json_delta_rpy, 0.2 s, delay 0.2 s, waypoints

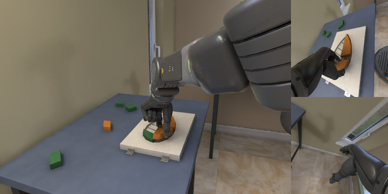R 313 -429 1069, 0 0 -100, 98 -17 0, 96, tips 15 -12 123, 21 106 124, 4 106 125, -13 107 122, -28 104 102. L 324 257 904, -6 -1 -100, -75 66 4, 17, tips 15 -24 124, 15 -67 125, 7 -45 63, -10 -42 56, -22 -42 51. Camera 84 748 1201, 49 -81 -33, -86 -51 -3

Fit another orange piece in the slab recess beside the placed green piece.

{"right": {"position": {"x": 0.4, "y": -0.6, "z": -0.3}, "rotation": {"roll": 0.0, "pitch": -0.1, "yaw": 0.0}}, "left": {"position": {"x": 0.0, "y": 0.0, "z": -10.0}, "rotation": {"roll": 0.0, "pitch": -0.1, "yaw": 0.0}, "grip": 0.03, "thumb": {"thumb_x": 1.0, "thumb_y": -10.5, "thumb_z": -2.2}, "index": {"index_x": 1.2, "index_y": 9.1, "index_z": -2.2}, "middle": {"middle_x": 0.0, "middle_y": 0.9, "middle_z": 0.4}, "ring": {"ring_x": 0.7, "ring_y": 0.5, "ring_z": 0.7}, "little": {"little_x": 0.5, "little_y": 0.4, "little_z": 0.3}}}
